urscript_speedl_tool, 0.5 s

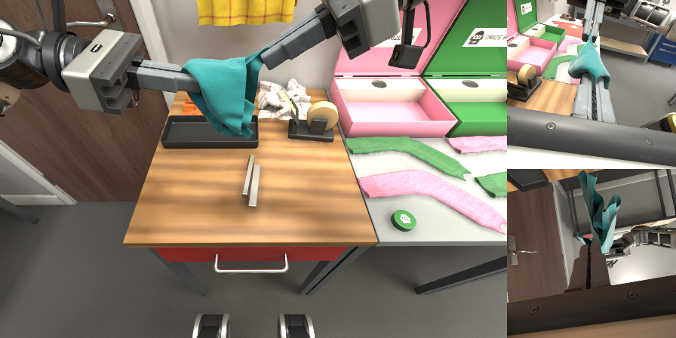R 24 132 282, -83 55 0, 2 3 -100, 2. L -80 159 269, 99 16 0, 0 0 -100, 3. Base. Head 0 52. Camera 1248, 0 79 62, 100 0 0

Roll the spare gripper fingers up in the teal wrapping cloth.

speedl(in_tool([-0.003, -0.001, -0.018, 0.00, 0.05, -0.02]), a=5) # right
rq_move(255) # right
speedl(in_tool([-0.007, 0.001, -0.022, 0.00, -0.07, -0.03]), a=5) # left
rq_move(156) # left
set_base([0.000, 0.000, 0.000])
set_head([0.00, 0.00])
